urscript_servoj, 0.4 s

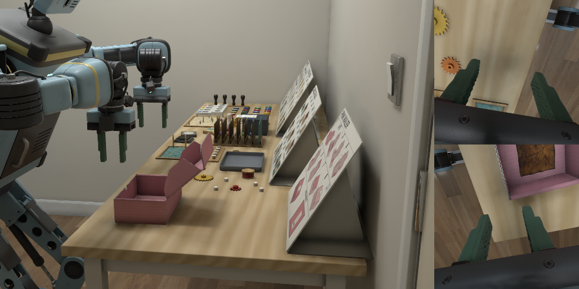R joints 113 52 -84 131 91 -94 -11, 380 -202 172, 0 -1 -100, 100 0 0, 40. L joints 120 51 -91 131 94 -90 -11, 378 194 177, 0 0 -100, -100 1 0, 66. Torso joints 413. Base. Camera 832 -1465 533, -14 96 -24, 99 15 0
servoj([1.9789, 0.9027, -1.4686, 2.2805, 1.5884, -1.6478, -0.1936]) # right
rq_move(162) # right
servoj([2.0981, 0.8878, -1.5837, 2.2814, 1.6335, -1.5752, -0.1913]) # left
rq_move(102) # left
set_torso([0.413])
set_base([0.000, 0.000, 0.0000])

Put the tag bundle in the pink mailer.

servoj([1.9793, 0.9029, -1.4685, 2.2817, 1.5885, -1.6480, -0.1925]) # right
servoj([2.0983, 0.8883, -1.5834, 2.2827, 1.6335, -1.5751, -0.1905]) # left
set_base([0.000, 0.061, -0.0014])
